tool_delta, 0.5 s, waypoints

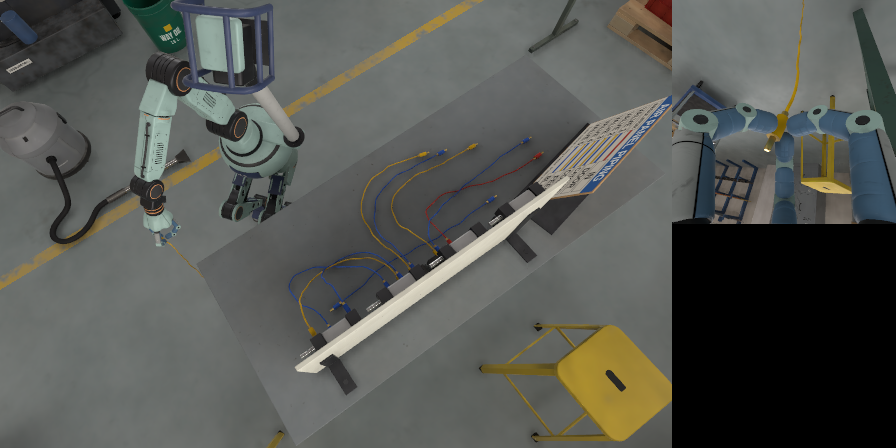R -721 1282 462, -18 91 -36, 91 1 -42, 11, tips 0 -15 132, 10 6 131, -11 7 133. Base. Camera 2083, -8 93 36, 100 8 0

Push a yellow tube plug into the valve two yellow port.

R500500499500500500489t500503499i498499499m502497498 B500500500
